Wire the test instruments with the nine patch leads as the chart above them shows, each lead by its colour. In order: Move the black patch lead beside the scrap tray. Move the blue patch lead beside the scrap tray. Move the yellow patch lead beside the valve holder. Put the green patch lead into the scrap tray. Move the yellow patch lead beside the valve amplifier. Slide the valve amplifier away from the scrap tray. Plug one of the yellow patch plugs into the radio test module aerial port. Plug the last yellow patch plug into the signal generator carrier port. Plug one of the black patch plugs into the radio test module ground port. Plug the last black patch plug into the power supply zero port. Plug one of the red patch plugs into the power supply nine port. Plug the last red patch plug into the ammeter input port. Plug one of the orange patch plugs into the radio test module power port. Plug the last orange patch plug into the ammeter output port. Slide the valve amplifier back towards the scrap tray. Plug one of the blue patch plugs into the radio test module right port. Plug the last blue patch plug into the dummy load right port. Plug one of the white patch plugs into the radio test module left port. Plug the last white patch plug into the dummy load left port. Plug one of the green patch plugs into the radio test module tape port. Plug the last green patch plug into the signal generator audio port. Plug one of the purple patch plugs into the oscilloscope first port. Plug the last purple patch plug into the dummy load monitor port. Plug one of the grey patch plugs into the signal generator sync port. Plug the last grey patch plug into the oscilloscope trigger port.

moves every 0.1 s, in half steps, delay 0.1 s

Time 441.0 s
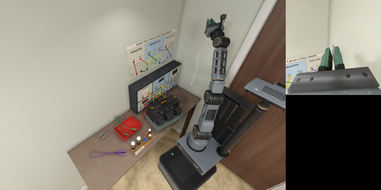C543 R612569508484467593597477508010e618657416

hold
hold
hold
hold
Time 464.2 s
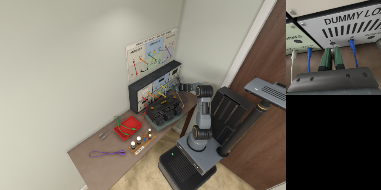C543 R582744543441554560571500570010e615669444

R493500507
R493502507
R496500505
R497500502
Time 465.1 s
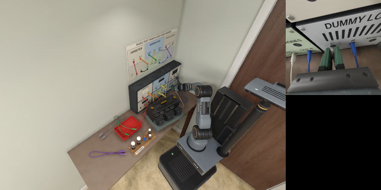C543 R581745545441555560571500570010e614670445

R484500515501500502500
R482500519
R478500522
R483500518
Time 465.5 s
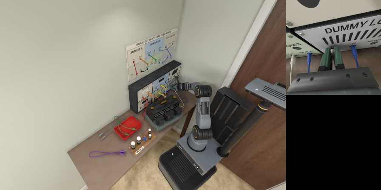C543 R579745547441555559571500571010e613671447

hold
hold
hold
R494500509
R501500502504500502514
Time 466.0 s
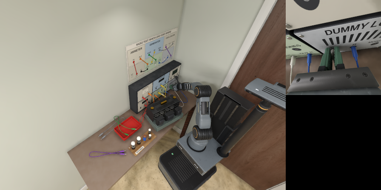C543 R579745547441556559571500571010e613671446

R503500501
hold
hold
hold
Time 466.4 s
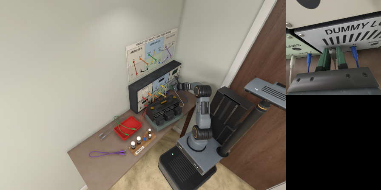C543 R579745547441554559571500571024e613671446

hold
R502500499
hold
R501496497502500499503
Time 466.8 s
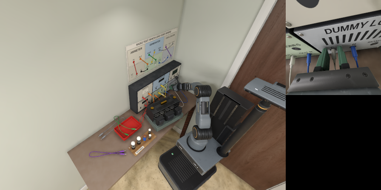C543 R579745547441554559571500571024e613671446

R513480487507500496500
R524462475514498488500
R527446465530494476500
R519438459543490464500
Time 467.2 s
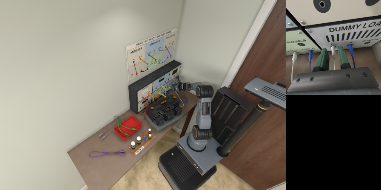C543 R583739543443553563570491571027e614667442

R501422444555484452500
R484408429560478446500
R461402415562474442500
R441404407562470442500
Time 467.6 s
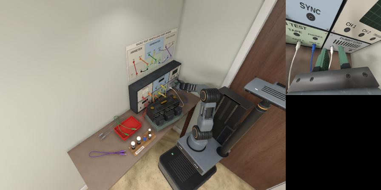C543 R582722531451543576549442565027e614659423

R418408398562464445500
R401416390560460449500
R386424381560456453500
R372432371561452455500
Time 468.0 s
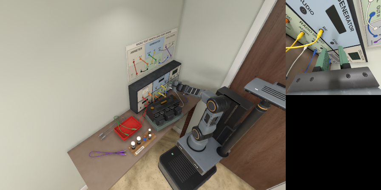C543 R564704509445529579505408538027e617655399

R369442366562448459500
R370450365562446464500
R375456365566444469500
R382462365569444474500
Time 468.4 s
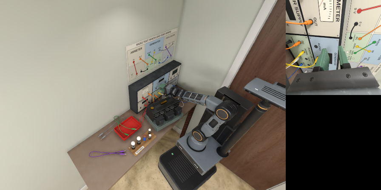C543 R535691478422513562470406482027e628657388

R395470370571446480500
R404476372571448484500
R411480376574450489500
R416484380576450495500
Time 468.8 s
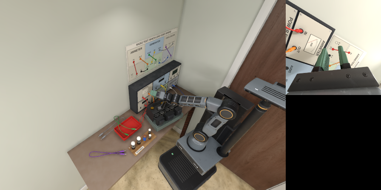C543 R515685452406500533475434430027e629656392

R423488383577448500500
R427492390575448501500
R433500398574448504500
R438508409573446505500
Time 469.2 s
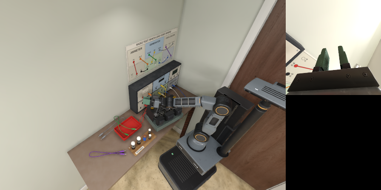C543 R500684429400492496506481402027e620655398

R443522420573444505500
R449534430572442503500
R455550443569440500500
R459562455569440495500
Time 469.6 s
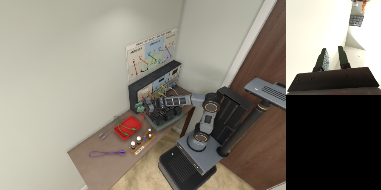C543 R489690415411503455544530415027e606656405

R462574468570442494500
R467578476570444494500
R469580482570444494500
R466578489572446496500
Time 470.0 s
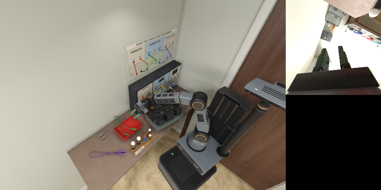C543 R482705409436536432572559464027e589661411

R464578493573450498500
R463580495574450499500
R464580500573450498500
R465584501574450497500
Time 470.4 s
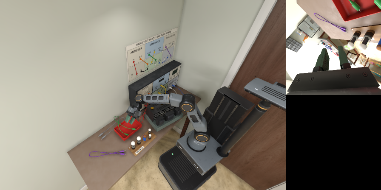C543 R475722408462571441575561525027e573669413

R469590504574450492500
R473596506572452489500
R480604506568454484500
R488606503562456481500
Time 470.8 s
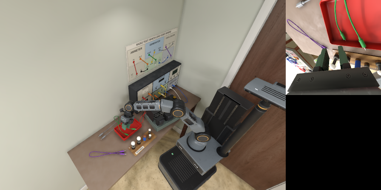C543 R469742409485596475560529575027e559681408

R497594502549464480500
R501574502536474481500
R503540501519488490500
R503516501507496496500
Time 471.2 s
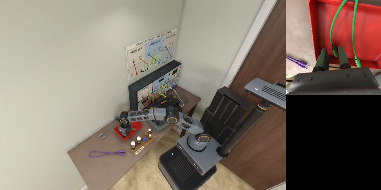C543 R468757409500600500545500589027e552690404

hold
hold
R507502493498496501488
R514506488498494501500
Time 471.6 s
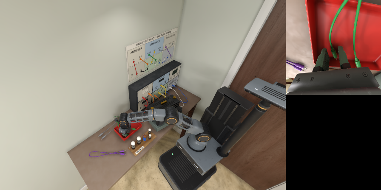C543 R469758409500600500545500590027e552690404

R512504492
R503502498500498500500
R500500500
hold
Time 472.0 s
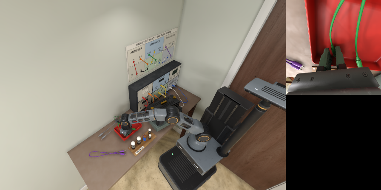C543 R471758408500600500542500591015e553688403

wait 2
R500502500
R500506500
R500512500
R500500500
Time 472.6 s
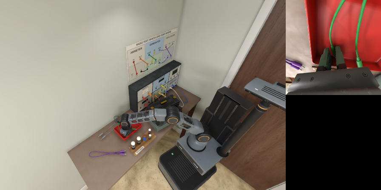C543 R471759408499600500542501591015e553688403

hold
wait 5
R500504500
R499508498
R497512499
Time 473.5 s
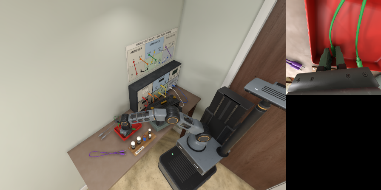C543 R471759408499600500542500591015e553688403

R500500500
hold
hold
hold
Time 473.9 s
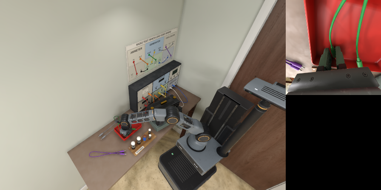C543 R471759408500600500542500591015e553688403

hold
hold
hold
R500500500500500500538
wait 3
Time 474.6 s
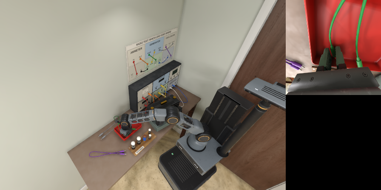C543 R471759408500600500542500591018e553688403

hold
hold
hold
hold
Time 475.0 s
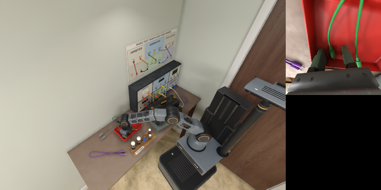C543 R471759408500600500542500591049e553688403

hold
R498498501
R497496499
hold
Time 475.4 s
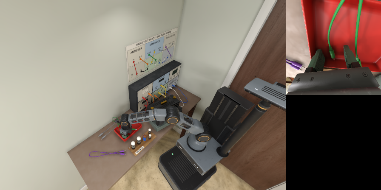C543 R470758408500600500542500591053e553688403

hold
hold
R502500499499498498462
R501500494
R501502494500498500500
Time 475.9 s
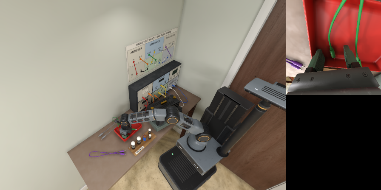C543 R470758407500600499541500591053e553688403

hold
R502502499
R500506500
R499510498
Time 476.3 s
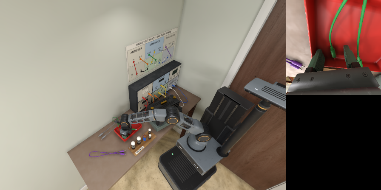C543 R471759407500600499541501591049e553688403

R500500500
hold
hold
hold
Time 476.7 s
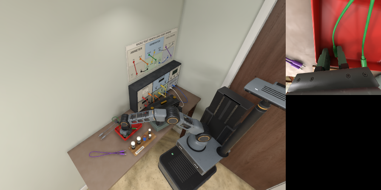C543 R471759407500600499541501591017e553688403

hold
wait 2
R500504500
R500508500
R500512500
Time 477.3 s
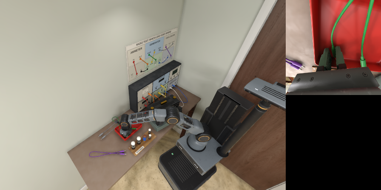C543 R471760407500600500541500591015e553688403

R499512498
R500512500
R500512500
R500500500
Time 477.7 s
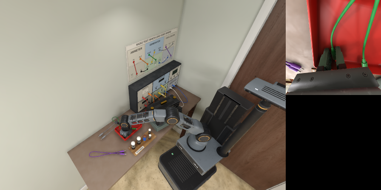C543 R471761407500600500541500591015e552689403

hold
hold
hold
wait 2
R500500500500500500484
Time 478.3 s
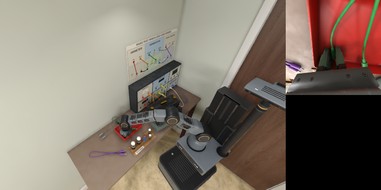C543 R471761407500600500541500591015e552689403

hold
hold
hold
hold
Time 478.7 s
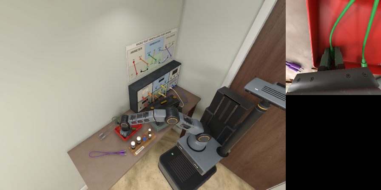C543 R471761407500600500541500591011e552689403

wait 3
R498490501497504499500
R497478502493510500500
R498466501488514500500
R501458497483518499500
